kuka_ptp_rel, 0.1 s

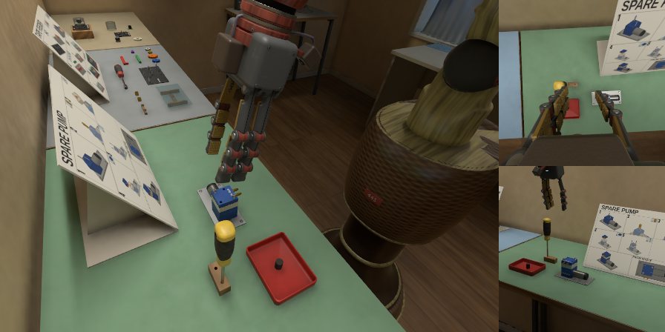R joints 3 7 31 81 -1 45 2, 689 -36 280, 27 -3 -96, -8 -100 1, 58. Torso joints 257. Camera 834 240 533, -44 -62 -66, -85 53 6

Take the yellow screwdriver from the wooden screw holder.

PTP_REL {A1 -1.24, A2 4.15, A3 -1.46, A4 -3.56, A5 0.00, A6 4.54, A7 1.22}
